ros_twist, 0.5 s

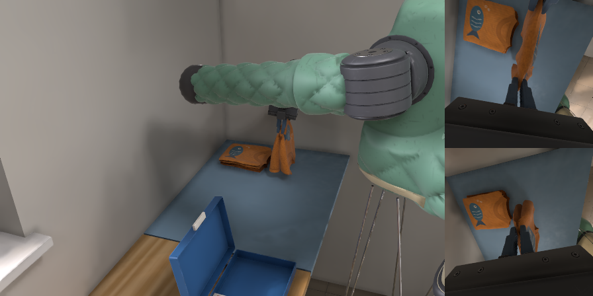R 755 -393 242, 13 6 -99, -89 -42 -14, 8. L 697 -269 242, 19 -8 -98, -90 -42 -14, 6. Base. Camera -303 1070 1008, 63 -63 -45, -72 -69 -5

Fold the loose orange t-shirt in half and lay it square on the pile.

right_twist: {linear: {x: 0.000, y: 0.000, z: 0.000}, angular: {x: 0.00, y: 0.00, z: 0.00}}
right_gripper: {position: 0.008}
left_twist: {linear: {x: 0.000, y: 0.000, z: 0.000}, angular: {x: 0.00, y: 0.00, z: 0.00}}
left_gripper: {position: 0.007}
cmd_vel: {linear: {x: 0.064, y: 0.003}, angular: {z: -0.162}}
